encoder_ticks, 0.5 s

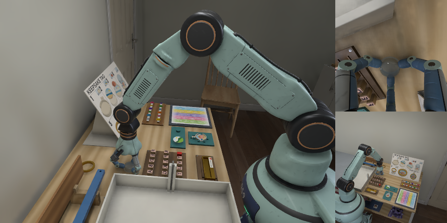R joints 12 45 97 3 32 35, 502 -115 -1, 0 0 -100, 65 -76 0, 38, tips 0 -31 133, 23 12 133, -22 12 133. Torso joints 296. Base. Camera 359 504 601, 1 -88 -48, -100 -4 6
2189,2557,3147,2081,2416,2442,38,0,-31,133,23,12,133,-22,12,133,296,0,0,2048

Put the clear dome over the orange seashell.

2219,2413,3346,2059,2219,2441,23,0,-27,131,17,9,130,-16,9,131,296,0,0,2048
